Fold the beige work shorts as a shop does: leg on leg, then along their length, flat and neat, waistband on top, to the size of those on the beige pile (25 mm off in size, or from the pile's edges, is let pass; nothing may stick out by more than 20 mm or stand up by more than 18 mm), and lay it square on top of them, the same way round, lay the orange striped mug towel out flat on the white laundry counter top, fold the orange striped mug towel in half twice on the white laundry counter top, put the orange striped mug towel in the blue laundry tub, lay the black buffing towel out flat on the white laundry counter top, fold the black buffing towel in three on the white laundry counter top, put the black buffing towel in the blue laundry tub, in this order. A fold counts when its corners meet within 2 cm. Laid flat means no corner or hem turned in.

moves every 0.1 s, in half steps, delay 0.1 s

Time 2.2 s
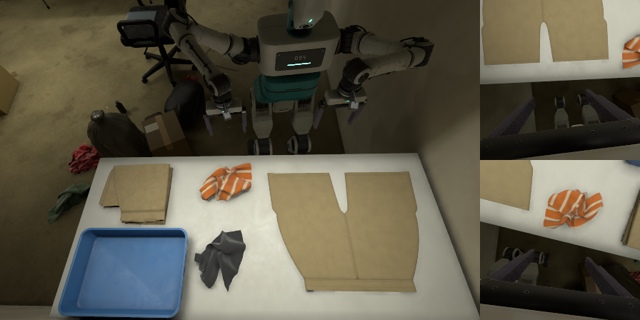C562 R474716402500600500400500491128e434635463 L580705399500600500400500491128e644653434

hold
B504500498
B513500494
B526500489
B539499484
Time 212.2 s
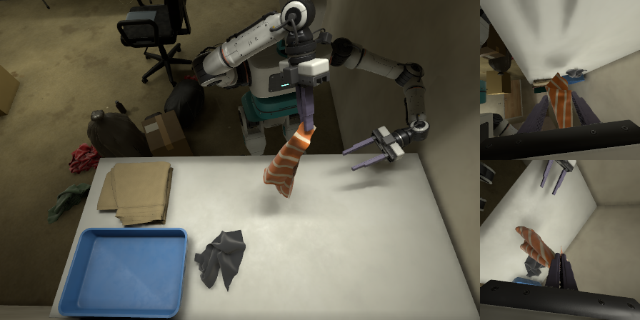C562 R536638347516585449549448429003e468628397 L590715362409530471530501405059e668698455

R498502507495472516500e495494506 L498500494500506503500
R499502506496472518500 L498500494500506503500
R499502506496472518500 L498500497500508503500
R499504506495470516500 L499500496500508503500
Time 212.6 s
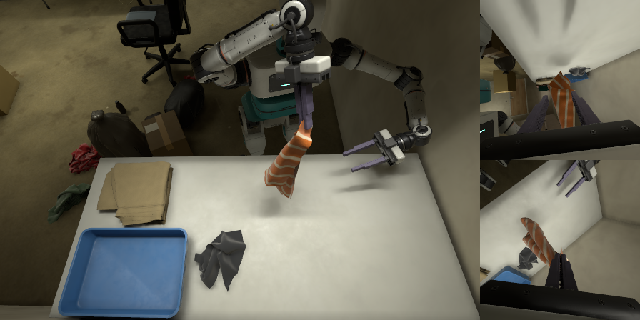C562 R536638349516585450569454444003e467626399 L590715361407528476525500403059e666699451

R499502506495470516500 L498502494500508503500
R499500506495472516500 L498500494498508501500
R499502506495472516500e497498502 L498500497498508501500
R499502506495472516500e493492510 L498500497500506503500
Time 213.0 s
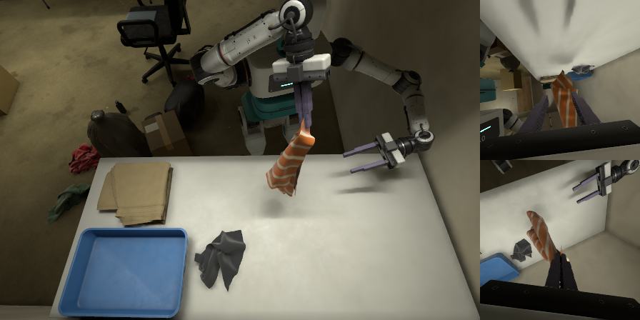C562 R536639350516585450585462463003e467627398 L589715360405526482518500402059e664700446

R499500506495472516500e494490515 L495500496501506502500
R500500507493472518500 L495502494501508502500
R499502506493472518500 L494502495500508503500
R498502504495470516500 L494502495500506503500
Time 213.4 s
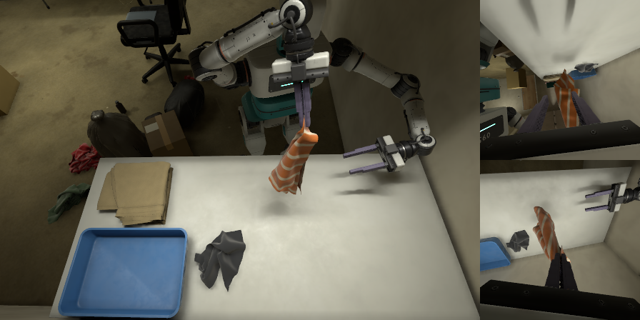C562 R535639351516585450595473485003e466626400 L589715359404524488513501401059e661701442

R499500506495470516500 L492502496498506501497
R499500506495472516500 L492502496498508501497
R499502506495472516500 L492502496500508503500
R499502506495472516500e496498501 L492504493501508502500
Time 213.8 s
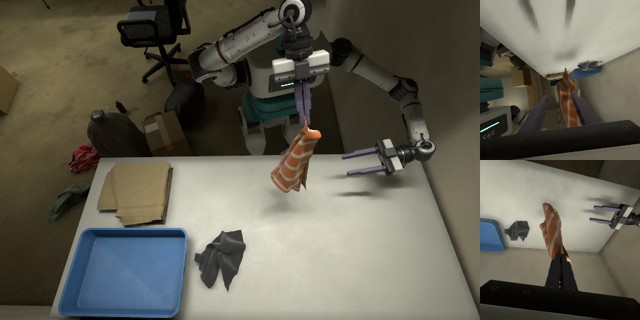C562 R535640353516585450599486508003e465627399 L587715358403523493507500400059e659702438

R499502506495472516500 L491504494501508502500
R500500503495478514500 L492502496
R500500500497484510500 L495502496498502501500
R501500502
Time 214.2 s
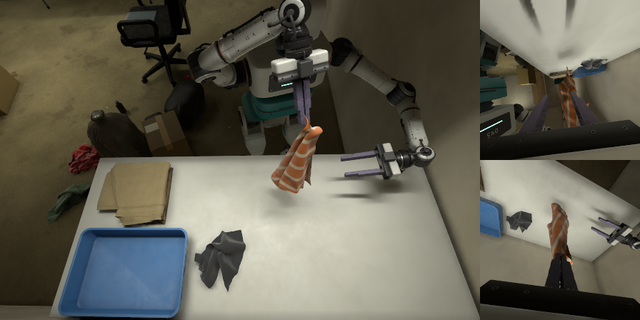C562 R535640354516585450596498528003e465627399 L585716357402521498502501400056e655703433

L500500500500502500500
hold
hold
hold
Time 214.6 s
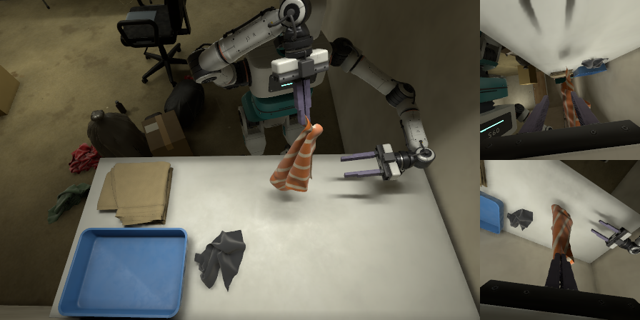C562 R535640354516585451595500531003e465627399 L585716357402521499501500400056e654703432

hold
hold
hold
hold
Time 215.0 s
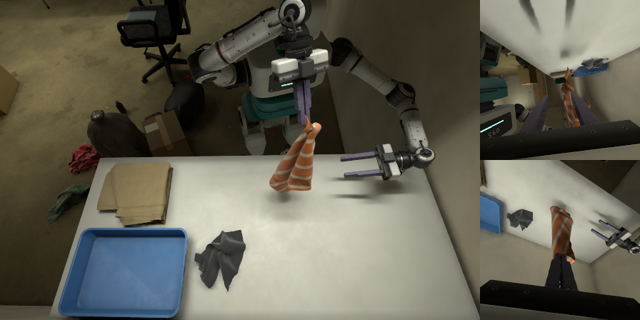C562 R535640354516585451595500531003e465627399 L585716357402521499501500400056e654703432

hold
hold
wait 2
L497500500
L490496493500502500500
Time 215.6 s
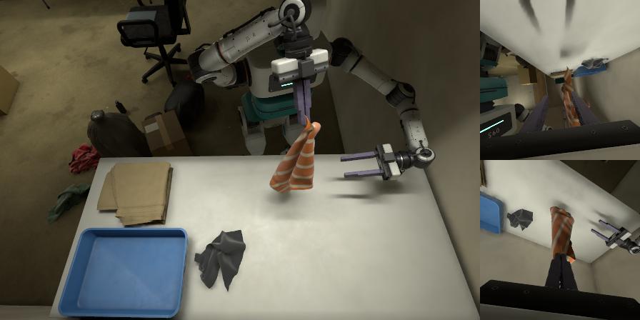C562 R535640354516585451595500531003e465627399 L585716357402521499501500400056e654703432

L480490483500506500495
L466484475500510500500
L457482472500512497491
L452484473500514497500
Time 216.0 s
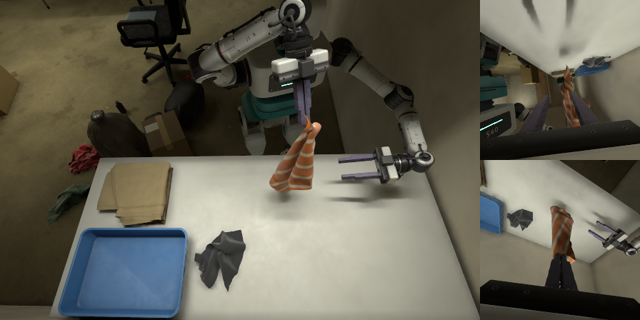C562 R535640354516585451595500531003e465627399 L581714353402521504496500400056e649701426

L452488479500514500497
R500500500500498500500 L452492483500514500500
L452494486499514498496
L450494493499514498500
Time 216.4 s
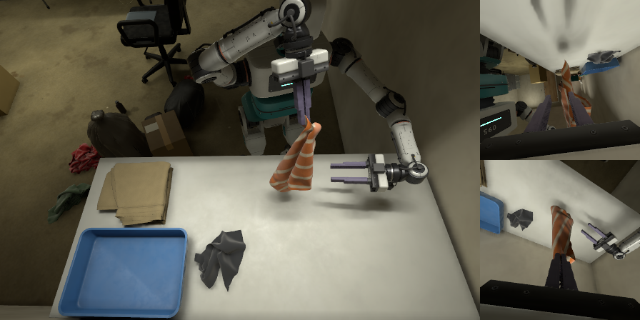C562 R535640354516585451595500531003e465627399 L570711349403521515485500401044e636698414

L452498499499512498500
L451502502
L451504504500502500497
L449510508
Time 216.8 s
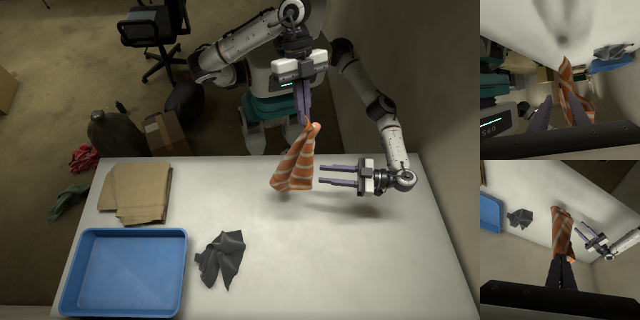C562 R535640354516585451595500531003e465627399 L559711348405522522477500403040e625696408

L451514512e509512506
L461512512
L473508510
L486506505
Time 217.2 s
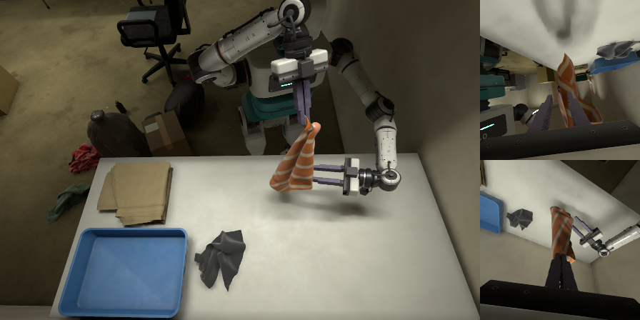C562 R535640354516585451595500532003e465627399 L548713350405522523476500403037e626698409

hold
L500500500
hold
hold
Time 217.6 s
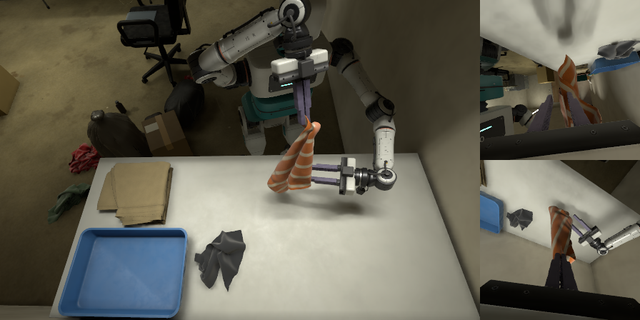C562 R535640354516585451595500532003e465627399 L547714351405522523477500403037e627699409

hold
hold
hold
hold
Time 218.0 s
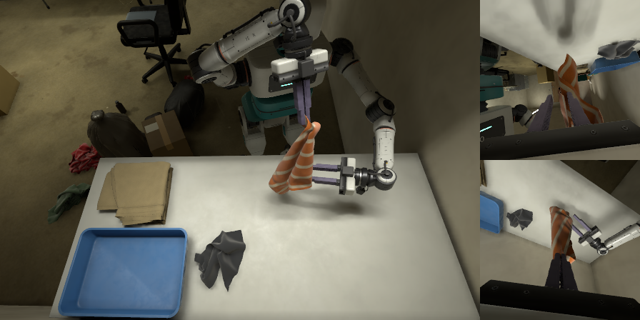C562 R535640354516585451595500532003e465627399 L547714351405522523477500403037e627699409

hold
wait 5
L500500500500500500481
hold
hold
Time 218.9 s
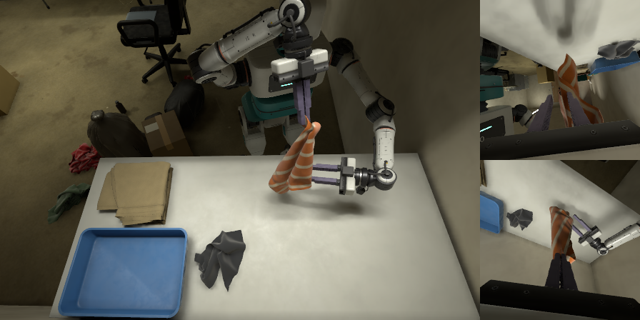C562 R535640354516585451595500532003e465627399 L547714351405522523477500403037e627699409

hold
hold
hold
L500500500500500500482
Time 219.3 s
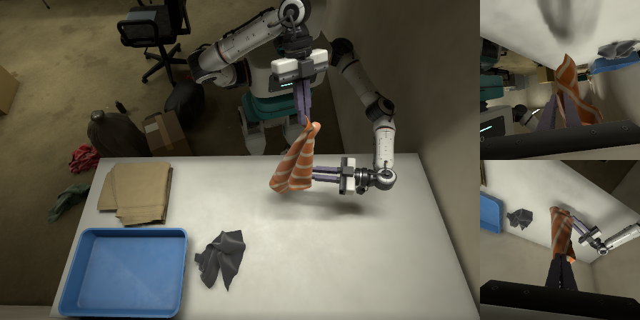C562 R535640354516585451595500532003e465627399 L547714351405522523477500403018e627699409

hold
hold
hold
hold
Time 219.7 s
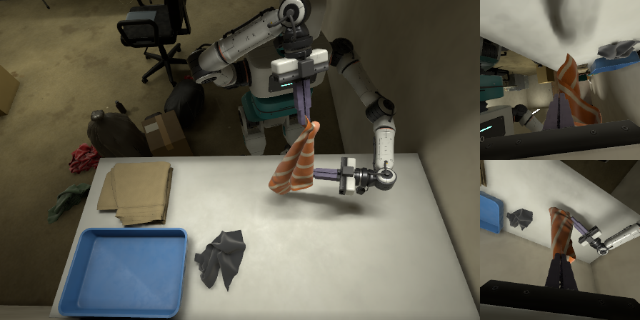C562 R535640354516585451595500532003e465627399 L547714351405522523477500403002e627699409

hold
hold
hold
hold
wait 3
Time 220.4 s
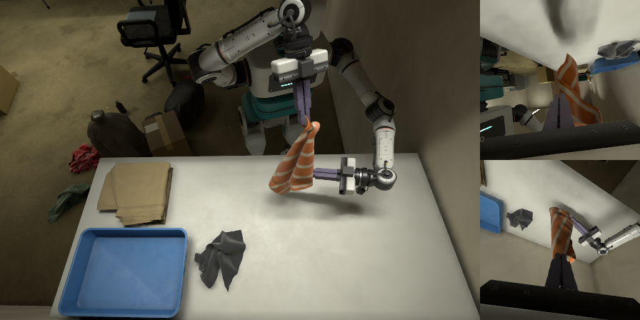C562 R535640354516585451595500532003e465627399 L547714351405522523477500403002e627699409

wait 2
R501500502500506497500e498494507 L509494506499498496500
R504502505502514493500e497490512 L521488512498496491500
R506502508504520489500e498486517 L534482519496492488500
R507502510505524486500e498488514 L541476524495492486500
